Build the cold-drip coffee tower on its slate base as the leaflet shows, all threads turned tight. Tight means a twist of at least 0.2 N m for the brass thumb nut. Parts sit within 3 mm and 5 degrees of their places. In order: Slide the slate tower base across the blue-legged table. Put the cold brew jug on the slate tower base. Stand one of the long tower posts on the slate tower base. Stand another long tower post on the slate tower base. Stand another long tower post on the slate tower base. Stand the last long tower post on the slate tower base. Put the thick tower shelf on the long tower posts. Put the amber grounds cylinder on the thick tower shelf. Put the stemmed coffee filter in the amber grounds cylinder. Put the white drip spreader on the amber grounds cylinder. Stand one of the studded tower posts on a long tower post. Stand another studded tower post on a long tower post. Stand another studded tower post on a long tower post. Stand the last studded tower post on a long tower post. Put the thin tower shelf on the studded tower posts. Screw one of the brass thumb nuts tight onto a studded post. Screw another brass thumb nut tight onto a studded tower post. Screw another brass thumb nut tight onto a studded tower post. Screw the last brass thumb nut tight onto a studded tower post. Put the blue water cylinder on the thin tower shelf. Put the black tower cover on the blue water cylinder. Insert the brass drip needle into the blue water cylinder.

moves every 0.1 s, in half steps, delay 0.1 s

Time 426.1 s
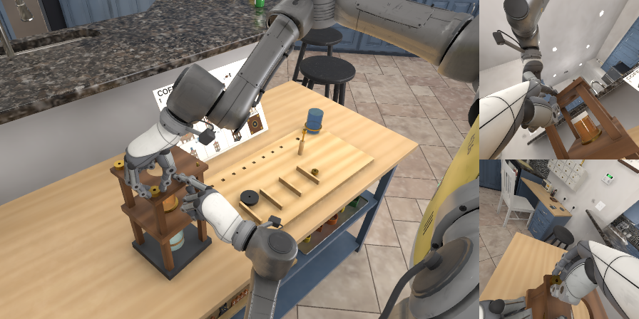C541 R457629375500600500405500468013t516534634i526565635m505563634r489544567e543550441 L472646380425549544543587476000t527415602i531381631m505456570r489460563e503647266

R502498498500540500500t505542479r500500497 Li500521504
R502496498500584500500t505541479m502485492r500501497e477526475
R500496494500610500500t504538481i497476490m504494497r500501497
R500498492502616502500t503535483i497478491m502505504r500501497e448514428
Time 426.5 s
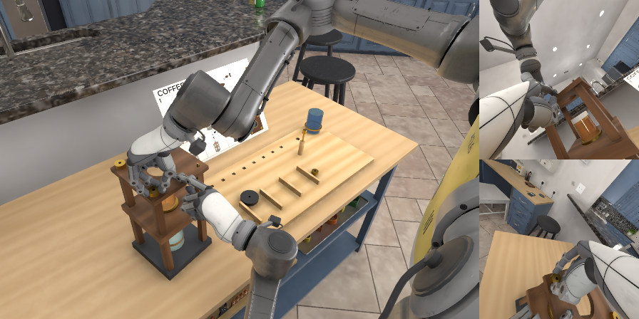C541 R457629375501600499401501517005t517538633i528568636m505550628r489544563e539554437 L472646380425549544543587477000t527415602i530382631m505456570r489460563e503647266

R502500492502618500500t502530486i495481492m501507505e443514412 Li500521505
R502502494502618500500t501521492i493485495r500501499e443518402
R500506494502616498500t500508498i499493499m500499500r500500501 Li501521505
R500512494502610498500t499493502i502499500m500496497e455520397
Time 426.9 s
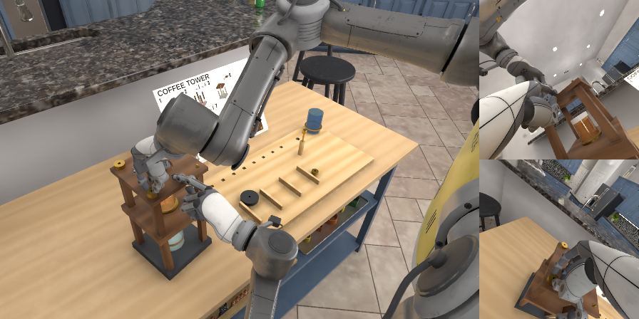C541 R457627374500600499447501585002t518544631i528568636m506556632r489545562e528557419 L472646380425549544543587477000t527415602i530382631m505456570r489460563e503646266

R498514496502574498500i502501500m500497497e470504423
R496514498504526498500t499493502e485490458
R498512502502466500500t499492502i501501499m500501499e506482514
R500514502500416500500t498490503i501502500m499503500e526488565
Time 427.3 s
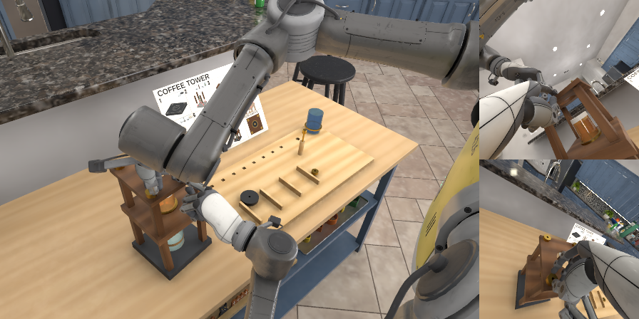C541 R457627374500600500466500594002t518543630i530570636m506554629r489545562e526554412 L471646379425549544543587477000t527415602i531381631m505456570r489460563e503647266

R504512504500390500500t497484503i500505500m500510502r500499502e539496589 L504508506i501521506
R504510504500386500500t496480504i497505500m500514505r500499505
R502510500500384500500t496479504i496502500m501514505r500499506
R504510500500384500500t497487505i496496500m501507505r500500507e551496580 L498508498
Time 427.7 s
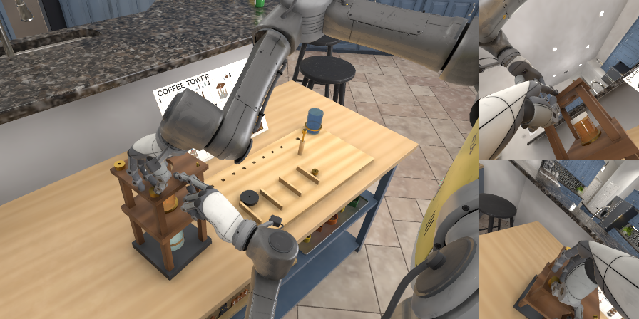C541 R457627374501600501409500541024t515528633i528575636m506563630r490544567e535552431 L472646380425549544543587476000t527415602i533382631m505456570r489460563e503647266

R502508500498382500500t501504501i498492500m501504505e548492568 Li498520505
R502508500496388500500t502511500e535480543
R500510500496426500500t502511499i500494500m501504505
R500510500t501507500i500497500m501505506 Li498519504
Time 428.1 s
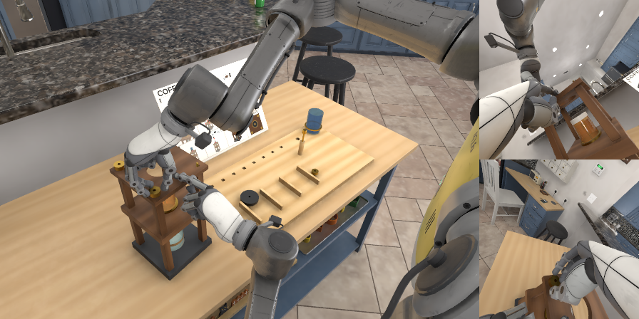C541 R457628375500600501405500470013t516533635i526568636m506558629r489544572e542547439 L472646380425549544542587476000t527415602i532382632m505456570r489460563e503647266

R502510498498494500500t500502500m501508506 Li498519504
Rt502517494i498491497m500505503r500500498 L498508500
Rt504532487i497484494m500498500r500500497 Li497518504
Rt504534485i497482493m500496499r500500497
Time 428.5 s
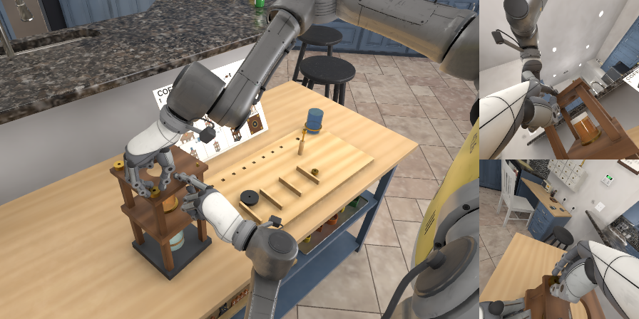C541 R457627375500600500406500467010t516536634i526566636m506558630r490544570e542547440 L472646380425549544542587476000t527415602i532382631m505456570r489460563e503647266

Rt503529488r500500497
Rt502519493i497485495m500499501r500500497
Rt501518493i496485495r500500497
Rt501517493i497486495m500502501
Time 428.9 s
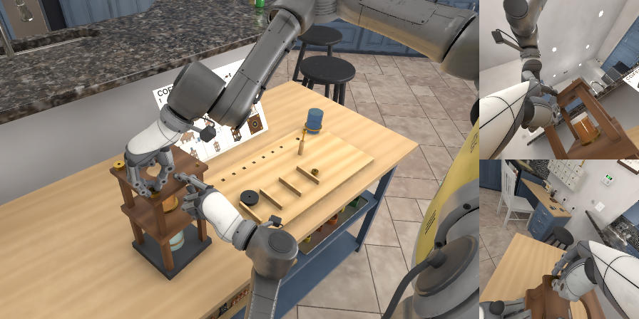C541 R457627375500600500406500467001t518544632i526567636m506555631r490544566e542547440 L472646380425549544542587476000t527415602i531382631m505456570r489460563e503647266

Rt499505497i498494497m500508502r500500501 Li498517505
R502512498t498489501i499505499m500517504r500500505
Rt497481502i500510500m501520505r500500506
R502510498t496479503i500510500m501521505
Rt496478503i500506500m501520506 Li498517504
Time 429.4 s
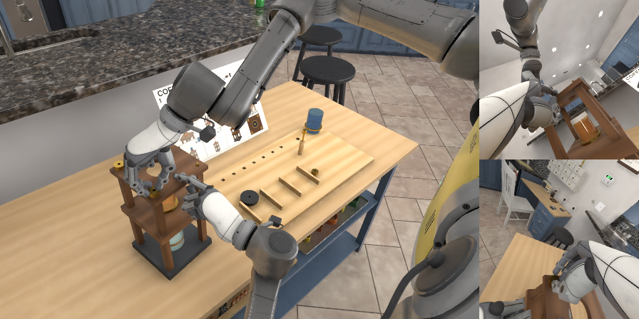C541 R457627375500600500406500467016t516536632i526574635m506564631r490544571e542547440 L472646380425549544542587476000t527415602i531382631m505456570r489460563e503647266

Rt498491501m501520506
Rt500501500m500521507
Ri500499500m500522507 Li500517504
Rm500523508 L500508500
